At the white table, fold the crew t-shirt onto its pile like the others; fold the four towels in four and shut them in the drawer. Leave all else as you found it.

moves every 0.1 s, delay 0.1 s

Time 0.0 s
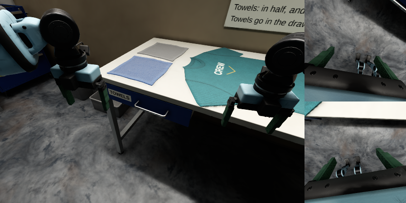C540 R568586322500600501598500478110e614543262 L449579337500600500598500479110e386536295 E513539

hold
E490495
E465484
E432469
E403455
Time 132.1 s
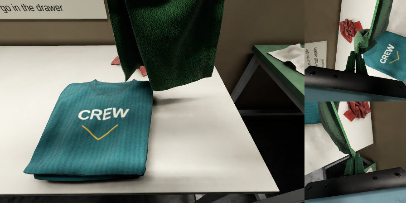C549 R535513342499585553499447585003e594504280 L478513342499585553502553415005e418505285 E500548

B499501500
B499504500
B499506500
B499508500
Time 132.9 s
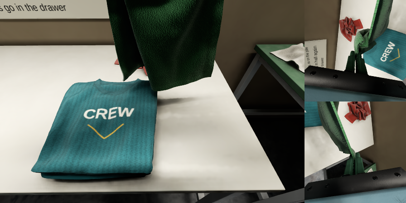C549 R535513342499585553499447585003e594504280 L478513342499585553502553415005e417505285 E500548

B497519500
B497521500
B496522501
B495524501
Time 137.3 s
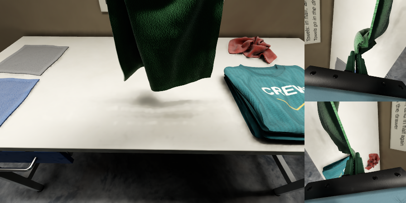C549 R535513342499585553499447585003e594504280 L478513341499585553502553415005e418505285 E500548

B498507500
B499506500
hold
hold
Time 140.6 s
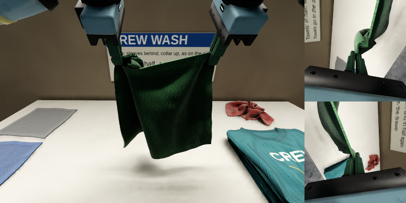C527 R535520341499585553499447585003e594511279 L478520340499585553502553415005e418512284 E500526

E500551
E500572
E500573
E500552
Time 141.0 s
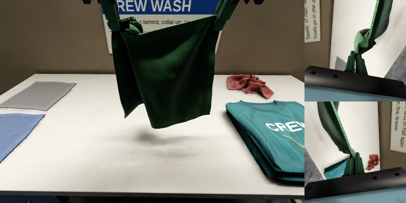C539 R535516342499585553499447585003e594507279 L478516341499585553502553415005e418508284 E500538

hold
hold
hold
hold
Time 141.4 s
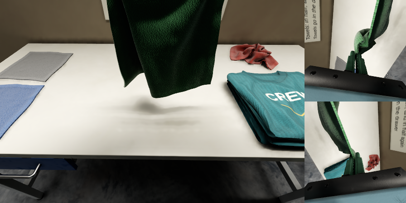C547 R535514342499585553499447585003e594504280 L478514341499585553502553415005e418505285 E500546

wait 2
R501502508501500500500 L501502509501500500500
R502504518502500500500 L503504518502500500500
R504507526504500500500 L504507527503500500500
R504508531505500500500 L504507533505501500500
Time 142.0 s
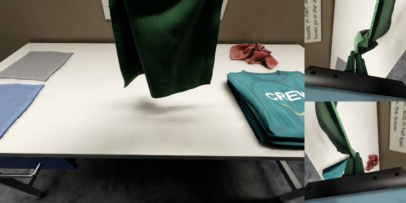C547 R535515346499584554499446584003e593505281 L479515345499584554502554416005e419506286 E500546

R504508535505500500500 L505507536506501500500
R505508538506500500500 L505508539506500500500
R506509540506500500500e492507507 L506509541506500500500
R505510540506500500500 L507510542506501500500e520507506
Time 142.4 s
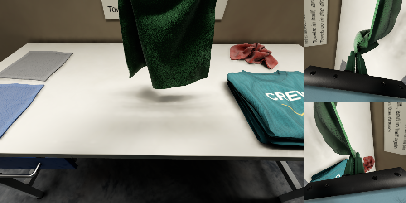C547 R537518361499580560499440580003e591509285 L481518360500580560502560420005e425510289 E500546

R505510538506500500500 L506510540506501500500e520507505
R505511536506500500500 L505510537506500500500e521508505
R504512532505500500500 L505512533506500500500
R503512527505500500500 L504512528505500500500
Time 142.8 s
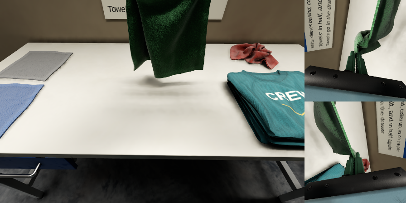C547 R540523377499575566499434575003e586513288 L483523378500576565501565424005e434513291 E500546

R502512519 L503512520503500500500
R502513512502500500500 L502512513502500500500
R501514504 L501513505502501500500
R500515499501500500500 L500516499
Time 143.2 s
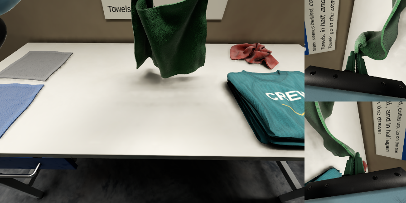C547 R541528386499572569499431572003e583517291 L484528387500573569501569427005e440517293 E500546

R499517495 L500518496
R500520494 L500519494500500500500
R501521493 L500520493
R501521492500500501500 L500521491
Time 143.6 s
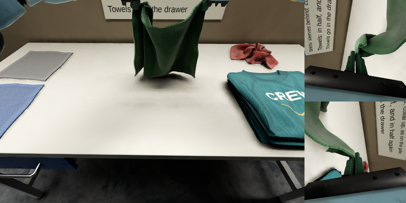C547 R541536385499572570499430572003e588521291 L484536386500572570501570428005e434521295 E500546

R499521489e513506497 L500522489e484506502
R499521488499500500500 L499522488499500500500
R500522485 L500522485
R500525482498500500500 L499524483498500500500
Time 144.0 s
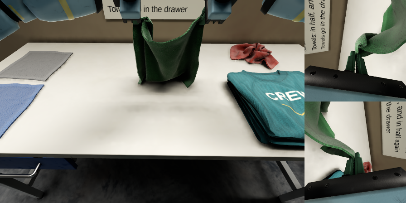C547 R541545381499572569500431572003e593524290 L484545381500572569501569428005e427524295 E500546

R501525480498500500500 L499525481498500500500
R500525478497500500500 L500526478497501501500
R499525476497500500500 L500526476497501501500
R500526476497501500500e512506495 L499526475497500500500
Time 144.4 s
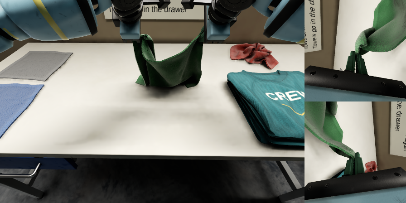C547 R541556372499574567500433574003e600529288 L484556373500574567500567426005e421529295 E500546

R500526475497501500500e514505493 L499526475497500500500
R500525475497500501500 L499525476497500500500
R500526475496500500500 L500526476496500500500e491507499
R500525477496500500500 L500526476496500501500
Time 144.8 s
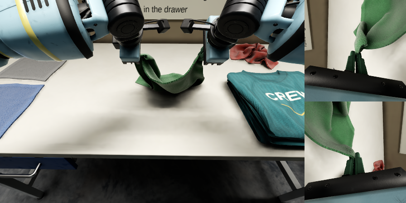C547 R541567362499577564501436577003e606532286 L484567362500577564500564423005e415534295 E500546

R499525477497500500500 L500525476497500501500
R500526477497500500500 L499526477497500500500
R500526476497500500500 L499526477496501500500
R500527476497500500500 L499526476496501500500
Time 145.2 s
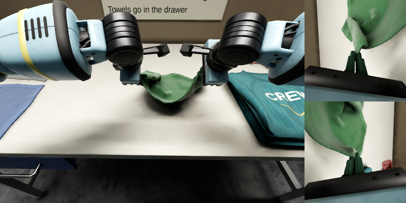C547 R540579351499580560501440580003e609536284 L484579352499580561500561420005e411538295 E500546

R500526476496500500500 L499526475497500500500
R500524477496500500500 L500524477497500500500e498509500
R499522478497500500500e505506497 L500523478497500500500e498507500
R500521479497500500500 L500520479497500500500
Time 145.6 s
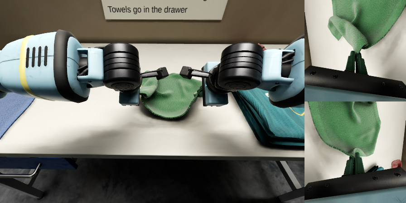C547 R540590341499582557501443582003e612541283 L484590342500582557499557418005e409543294 E500546

R500518480497500500500 L499518480497500501500
R500518480497500500500 L499518480497500501500
R500517480497500500500 L500517480497500500500
R500516480497500500500 L500516481497500500500
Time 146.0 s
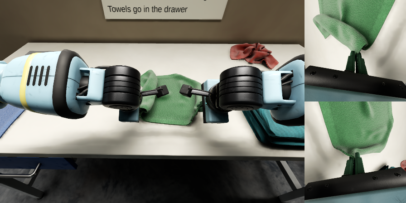C547 R540598332499584554501446584003e614544282 L484598333499584554499554416005e408546294 E500546

R500514482 L499514482497500500500
R500512485498500500500 L499512484
R499510488 L500510487498501500500
R499508490498500500500 L500508491
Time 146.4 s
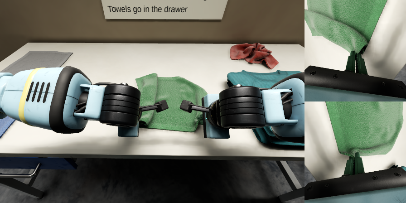C547 R540604324499586551501449586003e615547281 L483604325499586551499551414005e407550294 E500546

L500504495
hold
hold
hold
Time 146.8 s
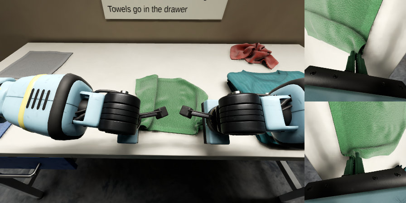C547 R540606322499587550501450587003e615548281 L483606322500587550498550413005e407551294 E500546

L500499500500500500510
L500498499500500499520
L500497498
L500497498499500500503
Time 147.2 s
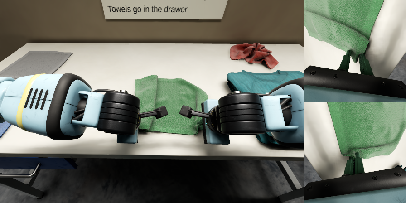C547 R540606322499587550501450587003e615548281 L483605322500587550499550413024e407551294 E500546

L499495497498500500500
L498492496496500500500
L497488496493500500500e497489499
Re500497500 L495486495491500500504
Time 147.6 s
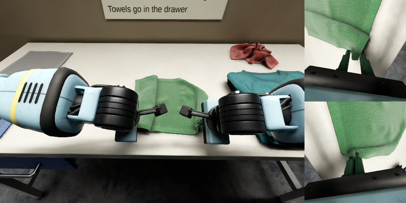C547 R540606322499587550501450587003e615548281 L483603321500589546499546411027e406550293 E500546

L494485494489500500500
L493484494487500500500
R500501499 L494485494487500500500
L494485495488500501505
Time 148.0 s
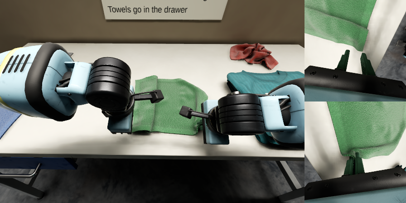C547 R540607322499587550501450587003e615548281 L480596318501595530499530405031e404545293 E500546

L495488496491500501500
L497491497493500500500
hold
hold
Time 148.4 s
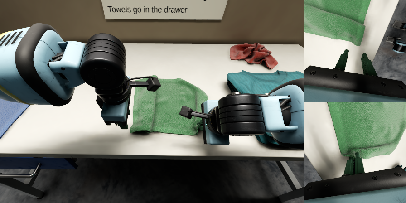C547 R540606322499587550501450587003e615548281 L479591316501598518499518402036e403543292 E500546

L500500500
hold
L500501500
L501505501498500500500
L502508502495500500497
L504512503494500500500
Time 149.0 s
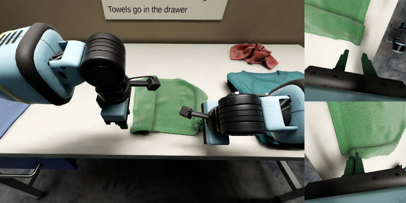C547 R540606322499587550501450587003e615548281 L479592317501599516499516401036e403543292 E500546

L505514503493500500500
L505515503493500500500
L504515503493500501500
L503515502495500501500
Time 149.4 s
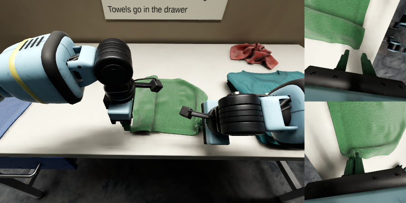C547 R540606322499587550501450587003e615548281 L481598318500600506499506400033e406547294 E500546

L503515501496500500500
L501513501
L500512500
L500512500
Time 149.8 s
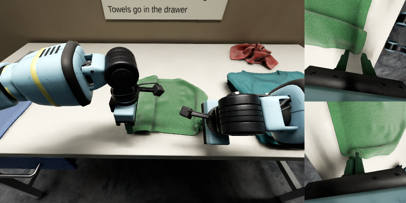C547 R540606322499587550501450587003e615548281 L482604318500600500499500400033e409551294 E500546

L500511500
L500509500
L500507500
Le499498500
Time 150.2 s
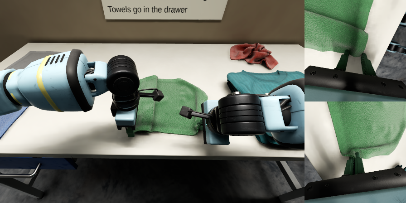C547 R540606322499587550501450587003e615548281 L482609319500600500499500400033e409553294 E500546

hold
hold
hold
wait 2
L499505500499500500494
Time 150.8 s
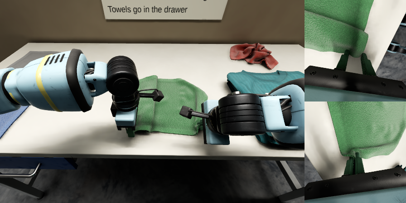C547 R540606322499587550501450587003e615548281 L482608319500600501499501400033e409552294 E500546

hold
L499504499
L500504498499500501500
L500505498499500501492
